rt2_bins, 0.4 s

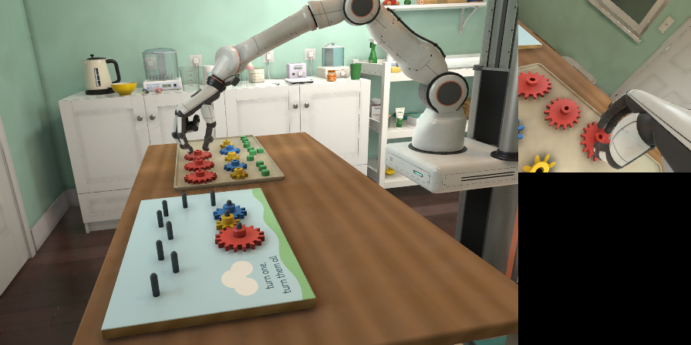R 808 -146 45, 0 0 -100, 99 10 0, 29, tips 21 41 177, 33 92 178, 9 92 178, -14 57 94, -30 56 85. Base. Camera 813 1089 348, -15 -94 -31, -98 18 -5

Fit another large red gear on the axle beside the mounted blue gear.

0 128 128 122 128 128 128 200 128 128 128 128 128 128 128 128 128 128 128 128 128 128 128 128 128 128
